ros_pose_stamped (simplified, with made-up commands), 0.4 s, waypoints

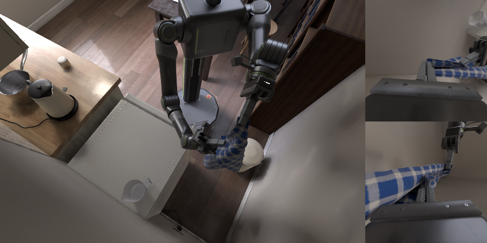R 681 -150 444, 41 47 78, -51 -60 62, 2. L 671 -130 616, 71 -60 -38, -40 10 -91, 3. Camera 836 -354 1103, -38 11 -92, 25 97 1
right_pose: {position: {x: 0.6810, y: -0.1503, z: 0.4437}, orientation: {x: 0.117, y: 0.307, z: 0.886, w: 0.329}}
right_gripper: {position: 0.0025}
left_pose: {position: {x: 0.6712, y: -0.1300, z: 0.6160}, orientation: {x: -0.417, y: 0.717, z: -0.526, w: 0.188}}
left_gripper: {position: 0.0027}

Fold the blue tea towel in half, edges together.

right_pose: {position: {x: 0.6712, y: -0.1647, z: 0.4558}, orientation: {x: 0.136, y: 0.322, z: 0.893, w: 0.284}}
right_gripper: {position: 0.0000}
left_pose: {position: {x: 0.6713, y: -0.1308, z: 0.6261}, orientation: {x: -0.419, y: 0.705, z: -0.550, w: 0.158}}
left_gripper: {position: 0.0000}
